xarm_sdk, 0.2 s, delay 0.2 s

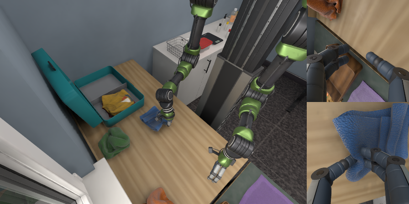R 391 -78 74, 2 -21 -98, 0 -98 21, 4, tips 0 -9 143, 12 11 144, -12 12 145. L 420 327 126, 58 13 -80, -75 -30 -59, 30, tips 0 24 145, 12 -23 147, -12 -23 146. Base. Camera 803 308 942, -41 -49 -77, -79 61 3
right.set_servo_cartesian([390.5, -78.0, 74.4, 167.8, -1.0, 0.0])
right.set_gripper_position(24)
right.move_thumb(0.0, -9.2, 142.7)
right.move_index(11.5, 10.8, 144.4)
right.move_middle(-11.5, 12.0, 144.7)
left.set_servo_cartesian([420.3, 326.6, 126.4, -143.6, -4.4, -71.3])
left.set_gripper_position(201)
left.move_thumb(0.0, 23.7, 145.4)
left.move_index(11.5, -23.1, 146.7)
left.move_middle(-11.5, -23.2, 146.3)
base.move(0.0, 0.0, 0.0)

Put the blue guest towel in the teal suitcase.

right.set_servo_cartesian([390.9, -82.6, 101.5, 172.0, -1.9, -0.1])
right.set_gripper_position(0)
right.move_thumb(0.0, 16.8, 126.8)
right.move_index(11.5, -9.6, 134.2)
right.move_middle(-11.5, -11.0, 133.4)
left.set_servo_cartesian([420.6, 326.7, 126.2, -143.6, -4.4, -71.3])
left.move_thumb(0.0, 23.9, 145.6)
left.move_middle(-11.5, -23.3, 146.3)
